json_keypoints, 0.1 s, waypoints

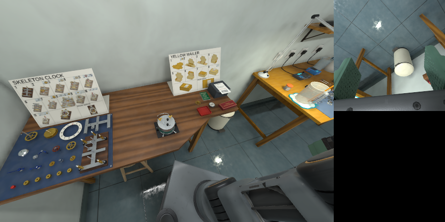R 279 -301 267, 0 0 -100, 0 100 0, 94. Base. Head 17 52. Camera 12 188 643, 59 18 -79, 29 -96 0
{"arm": {"points": [278.9, -300.5, 386.7, 278.9, -357.5, 266.7, 278.9, -243.5, 266.7]}, "base": [0.0, 0.0, 0.000], "head": [0.297, 0.909]}

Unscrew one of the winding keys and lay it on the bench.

{"arm": {"points": [281.9, -294.9, 385.7, 281.9, -351.9, 265.7, 281.9, -237.9, 265.7]}, "base": [0.1, 0.0, 0.000], "head": [0.294, 0.907]}
